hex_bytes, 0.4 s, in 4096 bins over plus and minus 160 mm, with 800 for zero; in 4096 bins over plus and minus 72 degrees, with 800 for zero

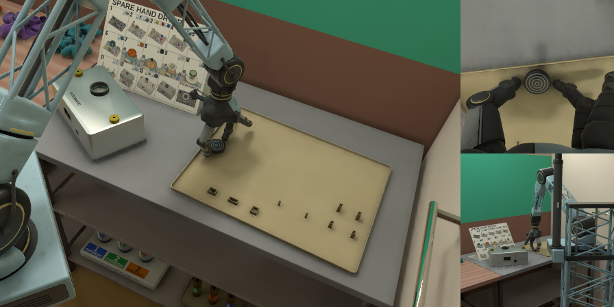R 45 942 953, 0 100 0, 60 0 80, 63, tips 0 -44 176, 30 124 157, 0 42 178, -30 125 157. Base. Camera 1823, 7 72 69, 100 -9 0

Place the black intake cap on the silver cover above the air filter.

7F8802814800800800A2480083E8008008008008007B27FF800800800800800800
